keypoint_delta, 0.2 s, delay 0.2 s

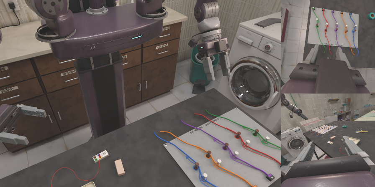R -327 481 400, 99 7 -16, -16 2 -99, 94. L 276 418 582, 25 82 -52, -90 0 -43, 60. Base. Camera 1475, 0 66 75, 100 0 0

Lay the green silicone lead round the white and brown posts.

done
